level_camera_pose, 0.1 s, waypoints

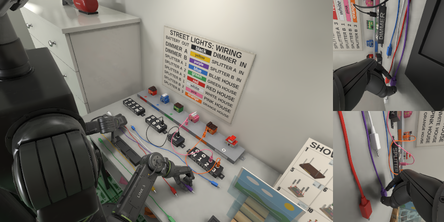R 119 685 388, 48 74 -46, 69 0 72, 8, tips 13 24 105, 13 54 106, 6 37 63, -9 33 55, -18 33 49. L -231 685 727, -44 74 51, -76 0 -65, 11, tips 13 -22 105, 13 -55 106, 5 -36 62, -8 -33 56, -18 -33 50. Base. Camera 701, 3 62 79, 100 -5 0
R530671347548574454569500572008t500500500i500500500m500500500r500500500l500500500 L442671432456574551424500435011t500500500i500500500m500500500r500500500l500500500 B500500500

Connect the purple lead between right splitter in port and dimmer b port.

R530672347548575454570500572001t500505500i501493500l501500499 L442672432456575551424500435004t500495500i500505500l500500499
